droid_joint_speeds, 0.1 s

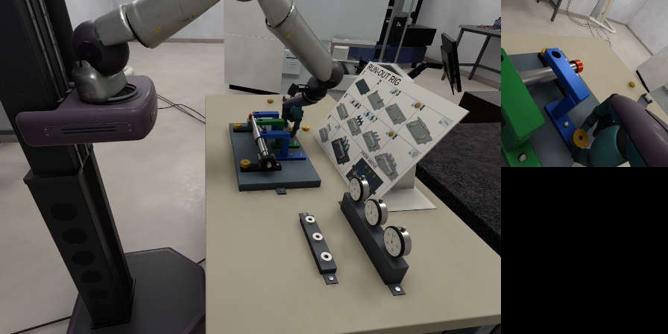R joints 14 64 24 71 14 62 -119, 580 92 913, -1 -1 -100, -34 94 -1, 13, tips 15 27 125, 15 65 126, 7 44 75, -9 40 68, -20 39 62. Torso joints 775. Base. Camera 240 -740 1331, 20 81 -55, 98 -22 4

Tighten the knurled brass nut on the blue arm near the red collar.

[0.00, 0.00, 0.00, 0.00, 0.00, 0.00, 0.00, 0.81, -0.018, -0.008, -0.004, 0.015, 0.005, -0.004, 0.000, 0.000, 0.000, 0.000, 0.000, 0.000, 0.000, 0.000, 0.000, 0.000, 0.000, 0.000, 0.00]
